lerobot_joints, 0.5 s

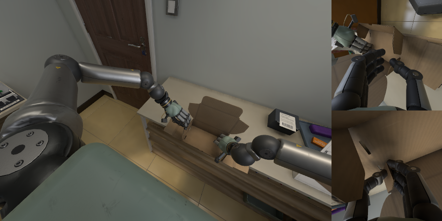R joints 79 37 -108 119 -50 -50 79, 524 -86 829, 57 16 -81, 13 95 28, 0, tips 0 -6 141, 23 9 146, 0 7 147, -23 5 146. L joints 87 61 -107 111 -36 20 53, 481 132 899, 2 -70 -71, 0 71 -70, 11, tips 0 16 145, 23 -12 147, 0 -14 147, -23 -12 147. Torso joints 724. Base. Head 30 50. Camera 118 39 1446, 56 32 -77, 50 -87 0
{"right_j1.pos": 79.3, "right_j2.pos": 36.9, "right_j3.pos": -107.6, "right_j4.pos": 118.7, "right_j5.pos": -49.5, "right_j6.pos": -50.3, "right_j7.pos": 79.0, "right_grip.pos": 0, "right_thumb_x.pos": 0.0, "right_thumb_y.pos": -6.1, "right_thumb_z.pos": 140.8, "right_index_x.pos": 23.0, "right_index_y.pos": 9.0, "right_index_z.pos": 146.4, "right_middle_x.pos": 0.0, "right_middle_y.pos": 6.6, "right_middle_z.pos": 147.3, "right_ring_x.pos": -23.0, "right_ring_y.pos": 4.9, "right_ring_z.pos": 146.5, "left_j1.pos": 86.7, "left_j2.pos": 61.2, "left_j3.pos": -107.0, "left_j4.pos": 111.2, "left_j5.pos": -36.5, "left_j6.pos": 19.5, "left_j7.pos": 52.9, "left_grip.pos": 9, "left_thumb_x.pos": 0.0, "left_thumb_y.pos": 15.6, "left_thumb_z.pos": 145.1, "left_index_x.pos": 23.0, "left_index_y.pos": -12.3, "left_index_z.pos": 146.9, "left_middle_x.pos": 0.0, "left_middle_y.pos": -13.5, "left_middle_z.pos": 147.0, "left_ring_x.pos": -23.0, "left_ring_y.pos": -12.3, "left_ring_z.pos": 147.1, "t1.pos": 723.8, "forward.pos": 0.0, "left.pos": 0.0, "turn_left.pos": 0.0, "pan.pos": 30.1, "tilt.pos": 50.0}

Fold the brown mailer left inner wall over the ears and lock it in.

{"right_j1.pos": 78.5, "right_j2.pos": 36.3, "right_j3.pos": -108.2, "right_j4.pos": 117.1, "right_j5.pos": -48.4, "right_j6.pos": -50.0, "right_j7.pos": 77.7, "right_grip.pos": 0, "right_thumb_x.pos": 0.0, "right_thumb_y.pos": 17.0, "right_thumb_z.pos": 127.3, "right_index_x.pos": 23.0, "right_index_y.pos": -8.7, "right_index_z.pos": 138.5, "right_middle_x.pos": 0.0, "right_middle_y.pos": -12.9, "right_middle_z.pos": 137.8, "right_ring_x.pos": -23.0, "right_ring_y.pos": -12.4, "right_ring_z.pos": 138.0, "left_j1.pos": 87.1, "left_j2.pos": 71.7, "left_j3.pos": -110.8, "left_j4.pos": 110.0, "left_j5.pos": -37.2, "left_j6.pos": 24.8, "left_j7.pos": 41.1, "left_grip.pos": 36, "left_thumb_x.pos": 0.0, "left_thumb_y.pos": 32.5, "left_thumb_z.pos": 145.1, "left_index_x.pos": 23.0, "left_index_y.pos": -30.7, "left_index_z.pos": 146.4, "left_middle_x.pos": 0.0, "left_middle_y.pos": -30.6, "left_middle_z.pos": 146.4, "left_ring_x.pos": -23.0, "left_ring_y.pos": -30.4, "left_ring_z.pos": 146.7, "t1.pos": 724.4, "forward.pos": 0.1, "left.pos": -0.1, "turn_left.pos": 0.0, "pan.pos": 30.1, "tilt.pos": 50.0}
